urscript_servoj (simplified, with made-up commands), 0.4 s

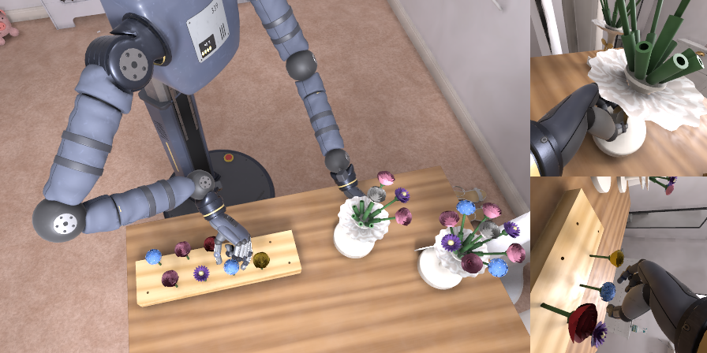R joints 24 67 -78 126 -20 -79 50, 397 -354 142, 25 -68 -69, 94 34 0, 31, tips 15 14 124, 15 78 125, 6 43 74, -10 40 66, -21 39 60. L joints 32 4 -54 50 -10 -15 106, 632 -57 42, 23 -73 -64, -95 -31 0, 10, tips 14 -28 124, 16 -60 125, 7 -46 62, -10 -43 56, -22 -42 51. Torso joints 784. Base. Camera 641 -549 1095, -28 42 -86, 84 55 -1
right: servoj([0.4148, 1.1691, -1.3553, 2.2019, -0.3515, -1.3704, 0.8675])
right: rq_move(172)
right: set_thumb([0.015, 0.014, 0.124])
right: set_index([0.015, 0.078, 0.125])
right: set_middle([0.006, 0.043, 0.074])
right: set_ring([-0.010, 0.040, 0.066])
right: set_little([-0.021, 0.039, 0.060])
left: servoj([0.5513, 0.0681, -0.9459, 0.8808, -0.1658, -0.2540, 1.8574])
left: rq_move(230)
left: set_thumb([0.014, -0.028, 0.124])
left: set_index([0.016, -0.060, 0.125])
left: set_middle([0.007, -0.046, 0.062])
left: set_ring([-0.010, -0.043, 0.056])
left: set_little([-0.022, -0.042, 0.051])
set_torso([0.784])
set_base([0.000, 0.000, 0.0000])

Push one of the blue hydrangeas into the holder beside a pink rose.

right: servoj([0.4087, 1.1456, -1.3738, 2.1564, -0.3686, -1.3527, 0.8888])
right: rq_move(194)
right: set_thumb([0.015, 0.020, 0.124])
right: set_index([0.015, 0.071, 0.125])
right: set_middle([0.006, 0.043, 0.073])
right: set_ring([-0.010, 0.040, 0.065])
left: servoj([0.5525, 0.0725, -0.9513, 0.8885, -0.1581, -0.2592, 1.8573])
left: rq_move(255)
left: set_thumb([0.019, -0.047, 0.118])
left: set_index([0.019, -0.041, 0.118])
left: set_ring([-0.011, -0.043, 0.055])
left: set_little([-0.021, -0.041, 0.052])
set_base([0.000, 0.000, 0.0002])
